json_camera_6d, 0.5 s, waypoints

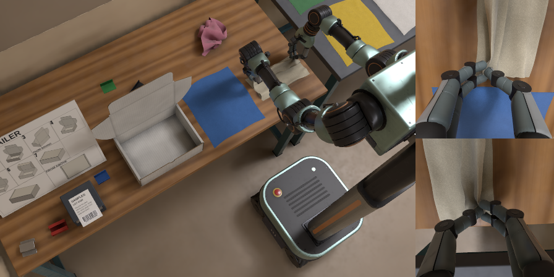R 366 -357 1932, -27 48 83, -54 -79 28, 0, tips 0 -11 144, 12 -1 146, -12 -1 145. L 191 -255 1881, 14 25 96, 54 79 -28, 0, tips 0 7 145, 12 -5 146, -12 -2 145. Base. Camera 2476, 6 -37 -93
{"right": {"position": [0.366, -0.357, 1.932], "rotation": [-0.793, 0.375, -0.480, -0.544, -0.791, 0.281], "gripper": 0.000, "thumb": [0.000, -0.011, 0.144], "index": [0.012, -0.001, 0.146], "middle": [-0.012, -0.001, 0.145]}, "left": {"position": [0.191, -0.255, 1.881], "rotation": [0.829, -0.560, 0.022, 0.542, 0.792, -0.282], "gripper": 0.000, "thumb": [0.000, 0.007, 0.145], "index": [0.012, -0.005, 0.146], "middle": [-0.012, -0.002, 0.145]}, "base": [0.000, 0.000, 0.000]}

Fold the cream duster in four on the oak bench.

{"right": {"position": [0.363, -0.355, 1.945], "rotation": [-0.805, 0.379, -0.457, -0.537, -0.793, 0.287], "gripper": 0.000, "thumb": [0.000, 0.015, 0.129], "index": [0.012, -0.021, 0.133], "middle": [-0.012, -0.019, 0.134]}, "left": {"position": [0.187, -0.254, 1.894], "rotation": [0.831, -0.555, 0.038, 0.542, 0.792, -0.281], "gripper": 0.000, "thumb": [0.000, -0.019, 0.128], "index": [0.012, 0.017, 0.134], "middle": [-0.012, 0.017, 0.134]}, "base": [0.001, 0.000, 0.000]}
